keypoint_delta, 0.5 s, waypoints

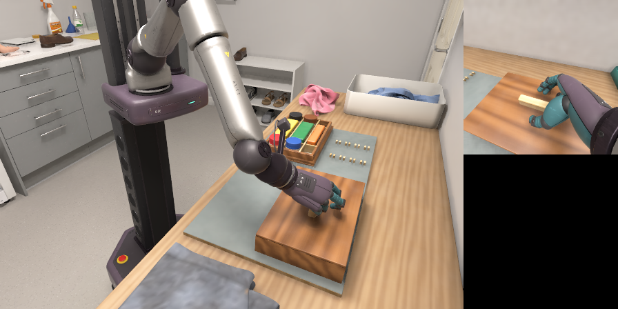R 206 467 585, 29 82 50, 89 -3 -46, 59, tips 15 10 125, 24 83 126, 6 85 125, -10 40 67, -21 39 59. Base. Camera 1359, 0 51 86, 100 0 0

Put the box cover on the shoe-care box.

R500504500523500487477501510t500512500i500484500m500484500r500501499l500500500 B500500500
